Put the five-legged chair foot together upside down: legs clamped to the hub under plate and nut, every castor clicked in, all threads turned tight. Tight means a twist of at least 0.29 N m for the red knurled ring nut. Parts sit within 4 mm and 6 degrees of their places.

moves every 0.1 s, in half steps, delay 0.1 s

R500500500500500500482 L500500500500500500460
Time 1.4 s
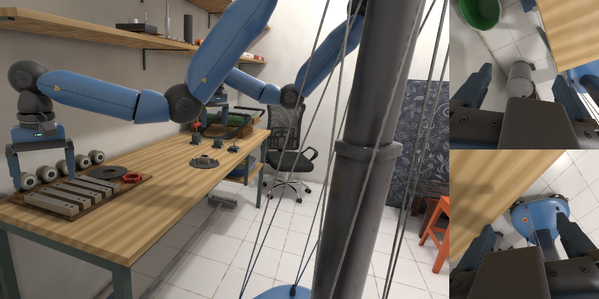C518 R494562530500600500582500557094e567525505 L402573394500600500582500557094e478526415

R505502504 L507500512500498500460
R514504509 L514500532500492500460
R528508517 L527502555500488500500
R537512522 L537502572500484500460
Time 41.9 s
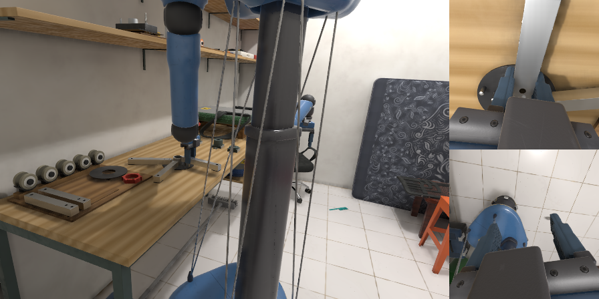C518 R609597592500600500600500497076e564560530 L465619567500600500450500413030e469558487

L500510500
L502510499
L502508499
L500508500
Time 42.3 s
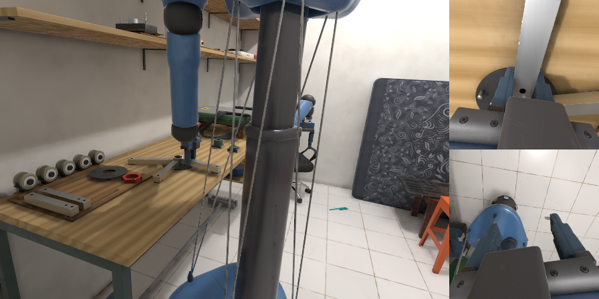C518 R609597592500600500600500497076e564560530 L465621567500600500450500413030e469558487

L500508500
L500508500
L502510499
L502508499
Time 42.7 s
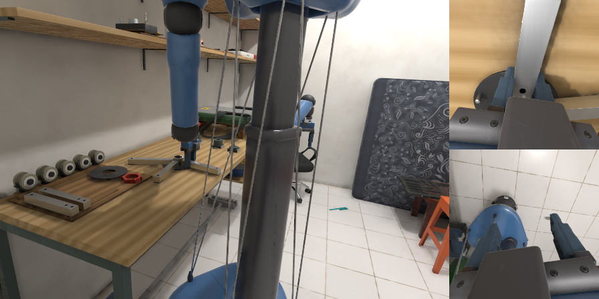C518 R609597592500600500600500497076e564560530 L465623567500600500450500413030e469558487

hold
hold
L500500500500502500512
hold
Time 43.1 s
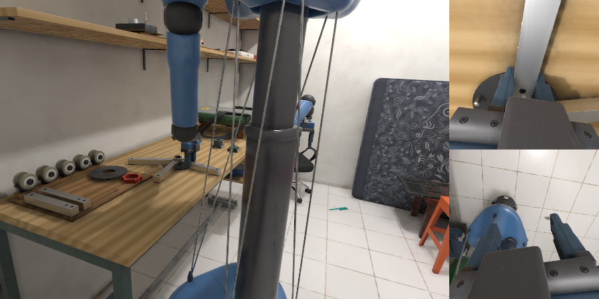C518 R609597592500600500600500497076e564560530 L465624567501600500450500413030e469558487

hold
hold
hold
hold
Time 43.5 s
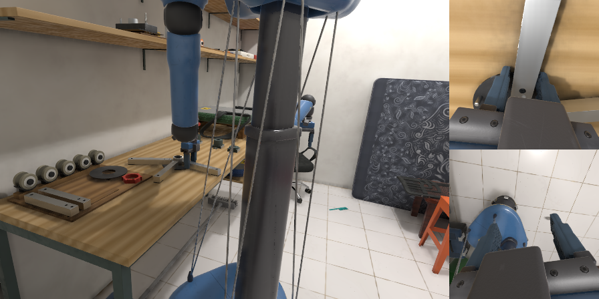C518 R609597592500600500600500497076e564560530 L465624567501600500450500414042e469558487

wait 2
L499476498
L499450498500498500500
L495432494500494500500
L488426482500486500500
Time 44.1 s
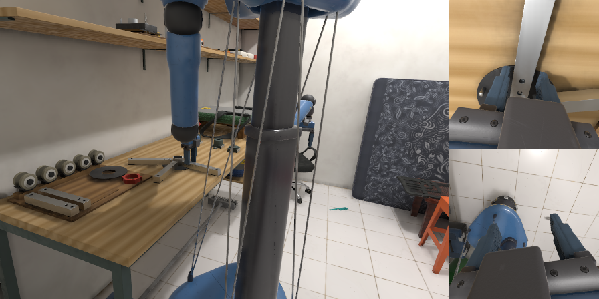C518 R609597592500600500600500497076e564560530 L464617567500600500451500413042e469558487

L470442457500464500500
L451468434500442500500
L441488419500432500500
L440498417498432501500
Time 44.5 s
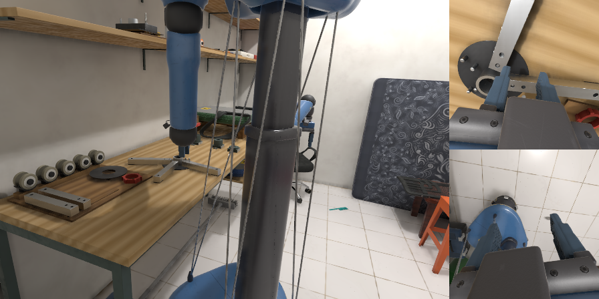C518 R609597592500600500600500497076e564560530 L457607556500600501481501402042e469560479

L441500419497432500500
L440502420500430500500
L440502420500430500500
L441502419498432501500
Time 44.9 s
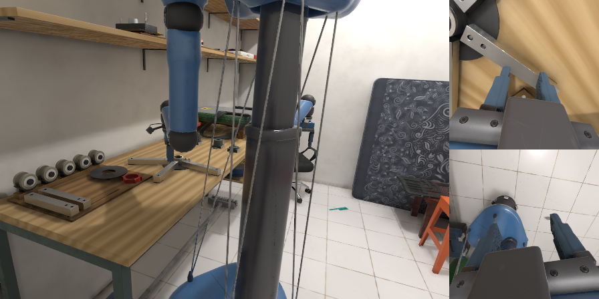C518 R609597592500600500600500497076e564560530 L442607536501600501539500408042e472561462

L441500419498432501500
L440500420498430501500
L438502419498430501500
L440502417498432501500
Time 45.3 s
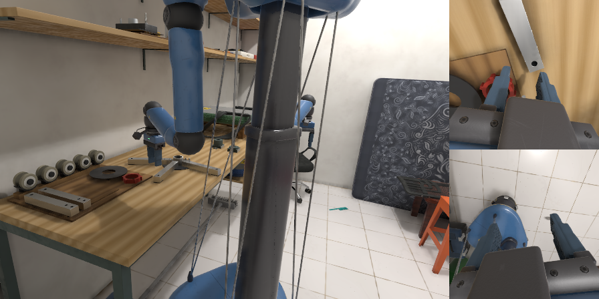C518 R609597592500600500600500497076e564560530 L430607520501600501576500435042e477560457

L440502420498432501500
L440502420498430501500
L438502419498430501500
L438502419498432501500
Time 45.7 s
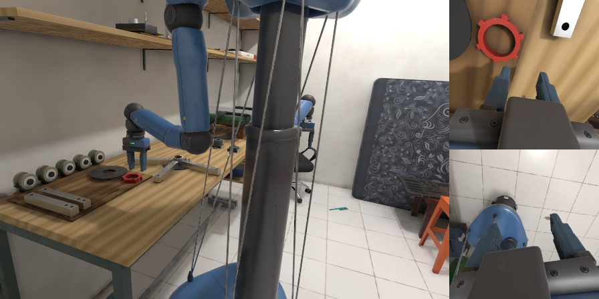C518 R609597592500600500600500497076e564560530 L417607502500600501599500483042e483559458

L438502419498432501500
L438502419498430501500
L438500419498430501500
L438500419498430501500
